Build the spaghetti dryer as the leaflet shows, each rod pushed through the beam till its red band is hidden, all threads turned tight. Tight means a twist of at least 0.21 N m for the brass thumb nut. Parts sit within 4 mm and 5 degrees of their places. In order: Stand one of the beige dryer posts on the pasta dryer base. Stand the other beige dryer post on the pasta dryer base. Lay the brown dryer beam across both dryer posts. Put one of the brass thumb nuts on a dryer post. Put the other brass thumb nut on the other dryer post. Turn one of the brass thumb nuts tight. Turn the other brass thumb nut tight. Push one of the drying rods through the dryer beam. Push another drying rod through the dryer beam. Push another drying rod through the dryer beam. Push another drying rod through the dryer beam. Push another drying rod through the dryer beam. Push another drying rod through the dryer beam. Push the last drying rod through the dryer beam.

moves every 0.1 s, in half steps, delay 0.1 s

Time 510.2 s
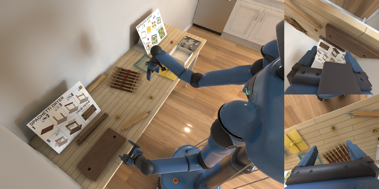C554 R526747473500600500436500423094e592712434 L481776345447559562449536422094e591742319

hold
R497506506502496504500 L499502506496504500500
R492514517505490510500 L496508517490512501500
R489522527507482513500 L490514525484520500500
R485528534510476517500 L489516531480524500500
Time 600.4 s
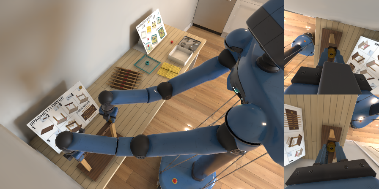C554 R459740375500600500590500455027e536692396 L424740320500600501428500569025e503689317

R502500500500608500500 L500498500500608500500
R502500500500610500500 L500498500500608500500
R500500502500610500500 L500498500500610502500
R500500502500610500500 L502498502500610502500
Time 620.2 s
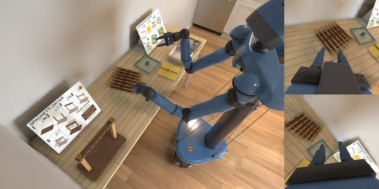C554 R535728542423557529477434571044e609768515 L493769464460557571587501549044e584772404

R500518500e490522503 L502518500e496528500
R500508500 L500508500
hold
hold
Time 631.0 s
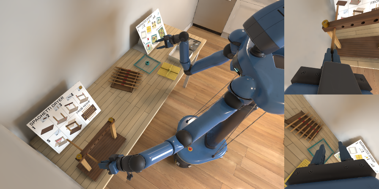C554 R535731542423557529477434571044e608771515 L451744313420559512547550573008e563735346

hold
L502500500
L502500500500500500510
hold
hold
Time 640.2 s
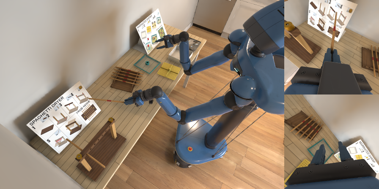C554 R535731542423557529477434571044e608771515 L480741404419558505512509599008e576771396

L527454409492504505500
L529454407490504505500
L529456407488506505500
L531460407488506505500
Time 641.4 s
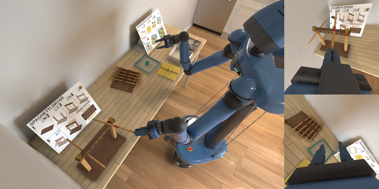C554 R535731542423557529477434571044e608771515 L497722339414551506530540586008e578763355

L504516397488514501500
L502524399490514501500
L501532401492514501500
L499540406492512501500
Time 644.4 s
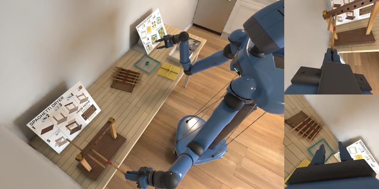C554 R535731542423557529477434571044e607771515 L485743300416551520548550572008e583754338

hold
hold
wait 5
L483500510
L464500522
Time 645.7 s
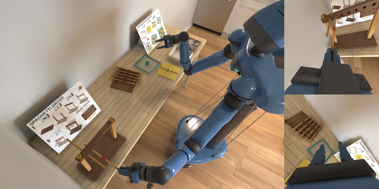C554 R535731542423557529477434571044e608771515 L473744308416550520548550572008e576751342

L453500531
L453498531
L451498533
L453500531
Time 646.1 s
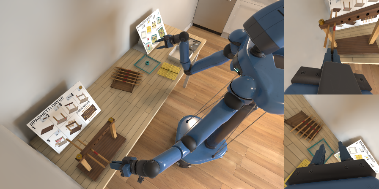C554 R535731542423557529477434571044e608771515 L463744314416550520548550572008e571748345

L462500526
L472500519
L485500510
hold
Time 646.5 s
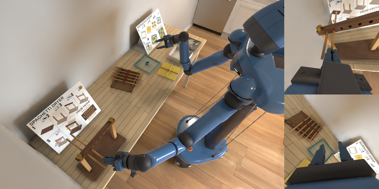C554 R535731542423557529477434571044e608771515 L455744319416550520548550572008e567745347

hold
L502498500500500500510
hold
hold
hold
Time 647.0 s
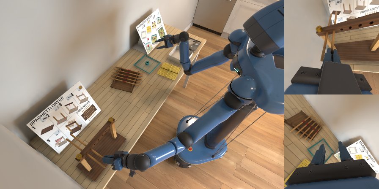C554 R535731542423557529477434571044e608771515 L455744320416550520548550572008e567745347

hold
hold
L502496502
L515480505
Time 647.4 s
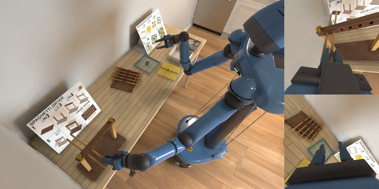C554 R535731542423557529477434571044e607771515 L456743320416550520548550572018e567745347

L527466511500498498500
L535468533501494494500
L536482559503490490500
L528508580505486487500
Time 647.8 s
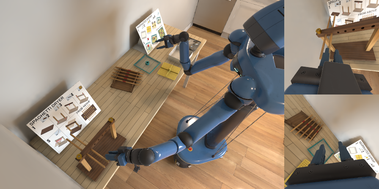C554 R535731542423557529477434571044e608771515 L463738327417554517546548575018e568750351

L519530593507482485507
L518540599507478485500
L518542599507478487500
L519540597507482489500
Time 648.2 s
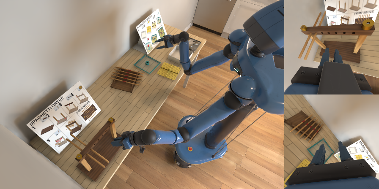C554 R535731542423557529477434571044e607771515 L467747350422562506537539585025e570761365

L521538596505482491500
L521536596505484493500
L522536598505488493500
L520534599506490495500
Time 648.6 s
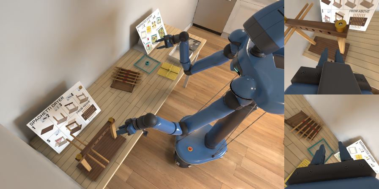C554 R535731542423557529477434571044e607771515 L472755372425566500529533590025e574769379

L520532599506492497500
L520532601506494497500
L520532601506496495500
L518532601508498497500
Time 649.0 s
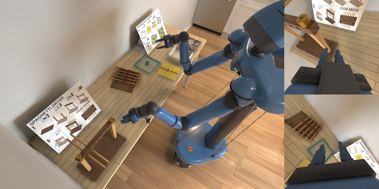C554 R535731542423557529477434571044e607771515 L476761391426567499526529592025e580774391

L516530603506500497500
L516530603506500497500
L514528603506500499500
L514530603508500499500
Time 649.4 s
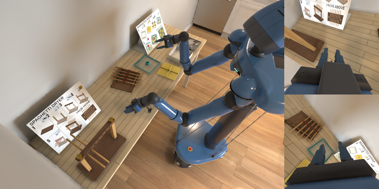C554 R535731542423557529477434571044e607771515 L479768414427568502525525594025e584777401

L512528603508500501500
L510526604508500501500
L512526603508500501500
L512526603508500503500
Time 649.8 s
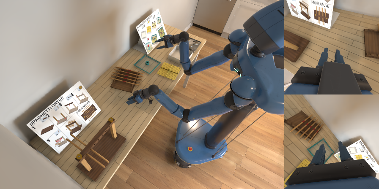C554 R535731542423557529477434571044e607771515 L482775440426567506525518595025e588777409

L512526603509500505500
L512524605511502505500
L514522605511502505500
L518524603511502505500
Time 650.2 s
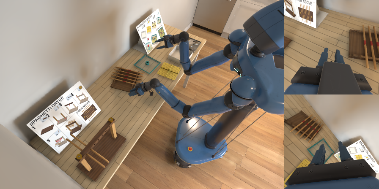C554 R535731542423557529477434571044e607771515 L484780460424564510524513596025e591777417

L520526603513502505500
L524526602513504505500
L526528600511504505500
L527532594510504503500
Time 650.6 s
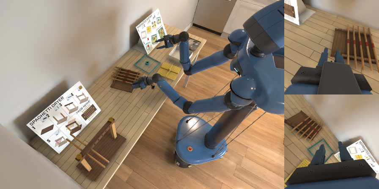C554 R535731542423557529477434571044e607771515 L490787486422560518526505596025e594775425

L528534586510506503500
L522536562508504503500
L515534535506502501500
L507520513
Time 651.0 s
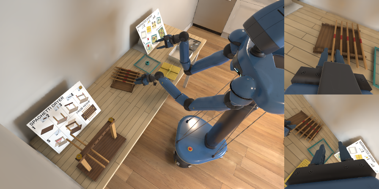C554 R535731542423557529477434571044e607771515 L494795498421558523528500596025e596775429

L502506504
hold
hold
L502518500500502500500
L500536500
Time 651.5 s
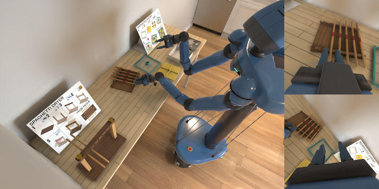C554 R535731542423557529477434571044e607771515 L494796498422557523529500596025e597775429

L500540500
L500530500
L502518500
hold
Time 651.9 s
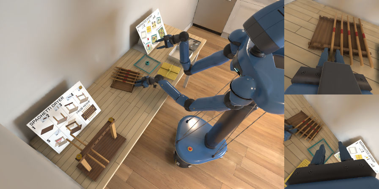C554 R535731542423557529477434571044e607771515 L494803498422557524529500596025e597775428

hold
L500498500500500500474
hold
hold
hold
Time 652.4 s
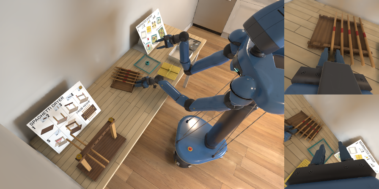C554 R535731542423557529477434571044e608771515 L494803498422557524529500596013e597775428

hold
hold
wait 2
L500486500
L498472496
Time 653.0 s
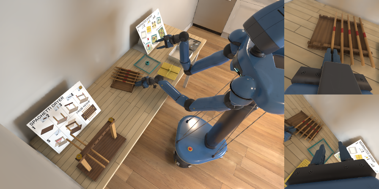C554 R535731542423557529477434571044e608771515 L494803498422558523529500596008e597775428

L488462479500498500500
L476458460500494500500
L466450441498492500500
L463442427498490498500
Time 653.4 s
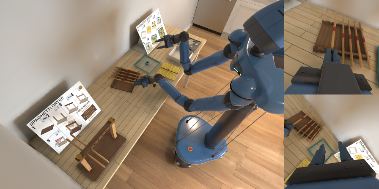C554 R535731542423557529477434571044e608771515 L490793490421558521526501597008e595775426

L464438421498490498500
L466438419498492498500
L472440416498494496500
L476440414498494496500
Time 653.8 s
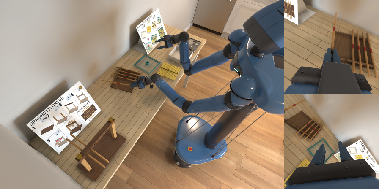C554 R535731542423557529477434571044e608771515 L482779472421560515520501598008e590774421

L480440414498494498500
L483440411498496498500
L487442411
L491442410498498498500
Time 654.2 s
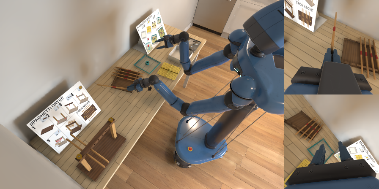C554 R535731542423557529477434571044e608771515 L479766453422561512518502598008e585773415

L495444410
L499446410496500500500
L503448409496502500500
L507446409496504500500
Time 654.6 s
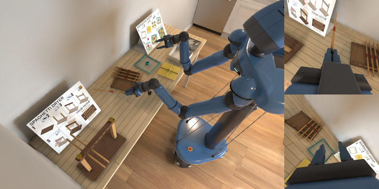C554 R535731542423557529477434571044e608771515 L478756435422562511518504598008e580772408

L509448409496504502500
L511450407494504503500
L515452406492506503500
L517454406492508503500
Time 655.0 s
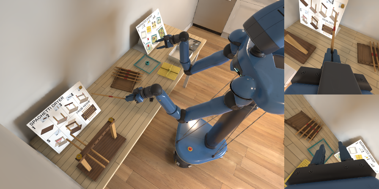C554 R535731542423557529477434571044e608771515 L480744414422561512521508597008e576770398

L519456406492508505500
L519458406492508505500
L521462404490510505500
L521464404488510505500
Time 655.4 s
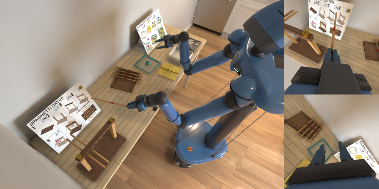C554 R535731542423557529477434571044e608771515 L485735393421559514527515595008e573768386

L523466403489510507500
L525468401487510507500
L524472399486512505500
L525476401486512505500
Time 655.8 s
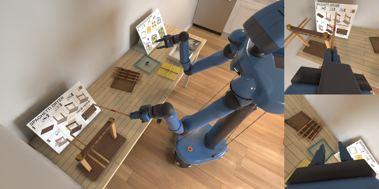C554 R535731542423557528477434571044e608771515 L491727369419557515535527590008e573765371

L522482399487510507500
L522484399489510507500
L524490399488510505500
L522498397488510505500
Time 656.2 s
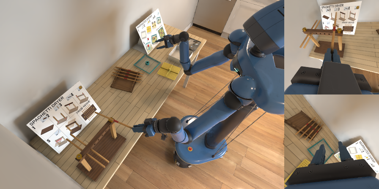C554 R535731542423557528477434571044e608771515 L496724346418554517541537583008e577762356

L520506396488510505500
L518514398490510505500
L516524400492508505500
L513534402492506505500
